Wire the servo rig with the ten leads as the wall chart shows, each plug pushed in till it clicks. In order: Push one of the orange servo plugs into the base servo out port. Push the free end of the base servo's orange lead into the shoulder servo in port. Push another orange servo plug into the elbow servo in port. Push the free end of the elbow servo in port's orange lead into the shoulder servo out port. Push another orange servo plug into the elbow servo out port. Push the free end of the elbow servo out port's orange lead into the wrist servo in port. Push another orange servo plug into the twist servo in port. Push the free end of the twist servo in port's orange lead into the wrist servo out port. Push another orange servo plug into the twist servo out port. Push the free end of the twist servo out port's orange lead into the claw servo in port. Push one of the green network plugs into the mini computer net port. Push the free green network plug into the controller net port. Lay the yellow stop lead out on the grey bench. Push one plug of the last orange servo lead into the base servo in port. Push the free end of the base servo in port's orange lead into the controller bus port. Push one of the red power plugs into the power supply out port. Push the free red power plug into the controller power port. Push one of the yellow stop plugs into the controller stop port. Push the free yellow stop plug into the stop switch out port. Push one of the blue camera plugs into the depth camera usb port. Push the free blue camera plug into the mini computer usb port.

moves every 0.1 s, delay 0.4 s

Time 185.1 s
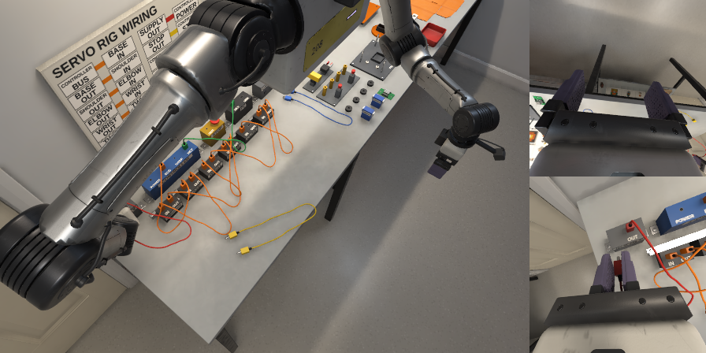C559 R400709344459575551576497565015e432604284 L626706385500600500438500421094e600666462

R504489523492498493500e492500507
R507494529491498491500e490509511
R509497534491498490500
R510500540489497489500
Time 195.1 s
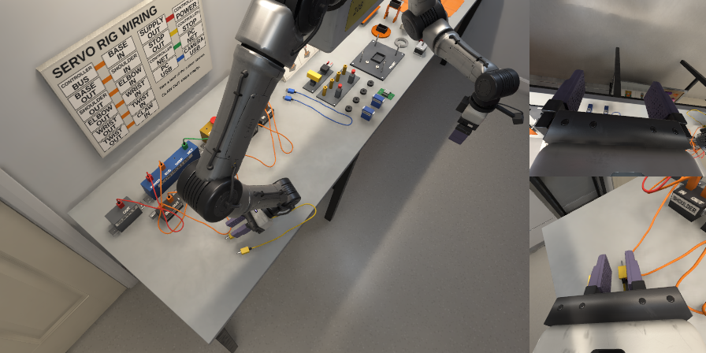C559 R476733344418540459455500589025e473650333 L649706414500600500438500421094e623666491

hold
R500500500500500500475
hold
hold
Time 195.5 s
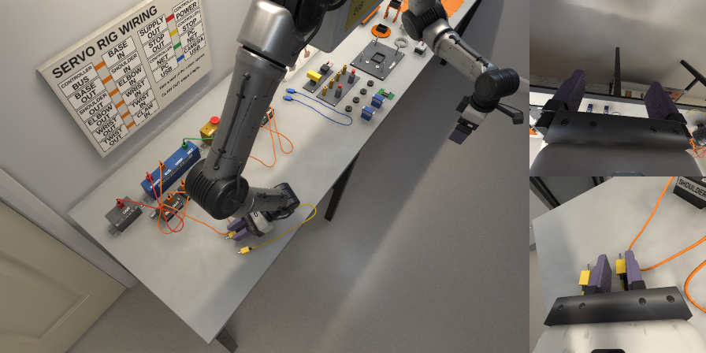C559 R476739344419541459455500589025e476653335 L649706414500600500438500421094e623666491

hold
hold
hold
hold
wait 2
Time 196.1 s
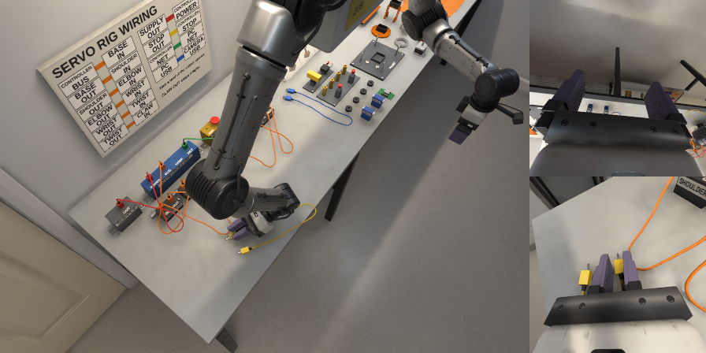C559 R476739344419541459455500589015e476653335 L649706414500600500438500421094e623666491

hold
R499500499
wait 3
R500494500499501498500
R499485501499503495500
R498472500499506491500
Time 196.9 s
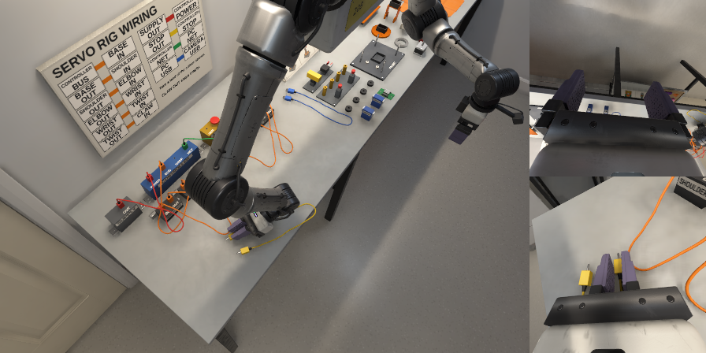C559 R476739343419541459455500589015e475653335 L649706414500600500438500421094e623666491

R497461500499510487500
R496452500499511485500
R497447501499511485500
R497446502499512485500
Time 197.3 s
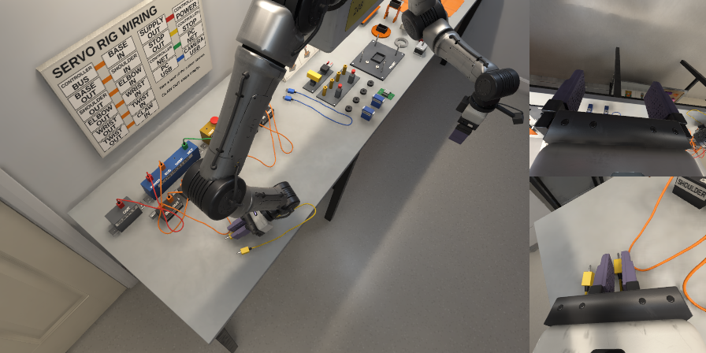C559 R476736344419543460456502590015e473650333 L649706414500600500438500421094e623666491

R496447503498512485500
R490452510498512485500
R482459520499511484500
R473472532499511484500
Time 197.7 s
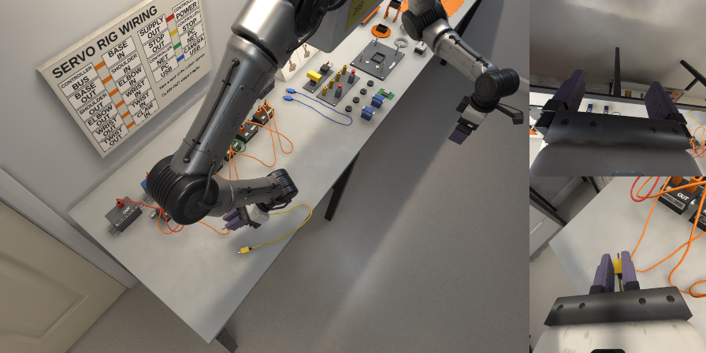C559 R475717344425559470471511595015e462633324 L649706414500600500438500421094e623666491

R467483540499512484500
R464491544499512485500
R463495545499511485500
R464498545499511484500
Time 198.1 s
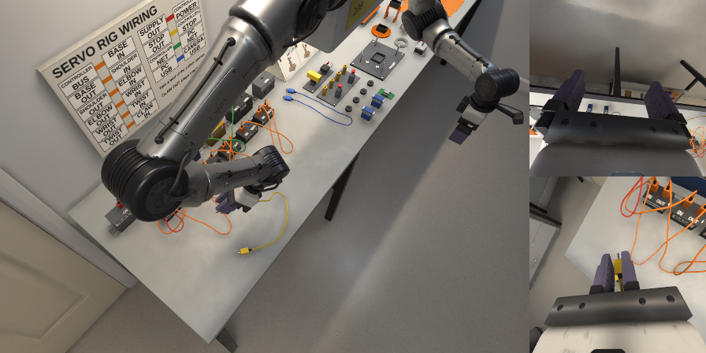C559 R471697348436574480490518598015e454610316 L649706414500600500438500421094e623666491

R464501545499511484500
R464503545499511484500
R464505544499511484500
R465508545499512484500e485517522
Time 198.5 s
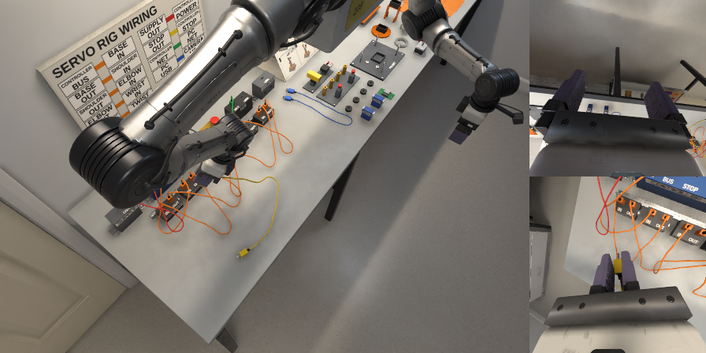C559 R456692366451586487510520597015e449600317 L649706414500600500438500421094e623666491

R466511544499512484500e484520526
R468518542499511484500
R470525538499511485500
R482535525499511485500
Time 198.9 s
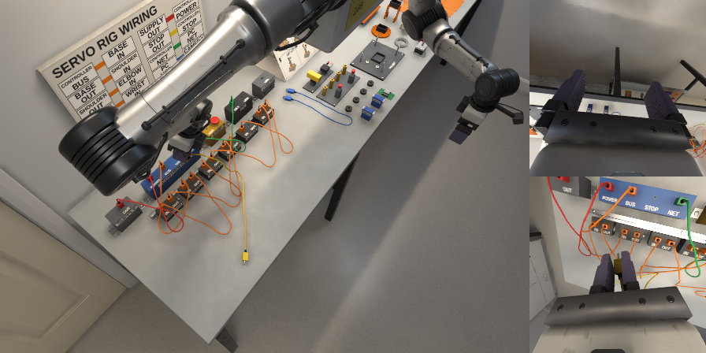C559 R442693384471595492530518594015e443602323 L649706414500600500438500421094e623666491

R494541512499511485500
R500535503499510487500
R501522500499508490500
R500510500500504494500
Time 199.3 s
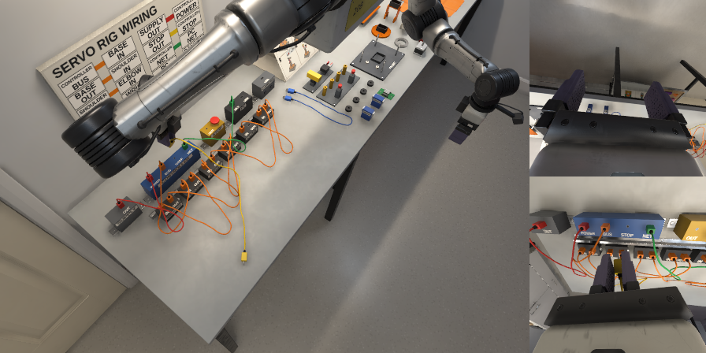C559 R428701402492599493548510587015e436611336 L649706414500600500438500421094e623666491

R501503499500501498500
hold
R500500499
hold
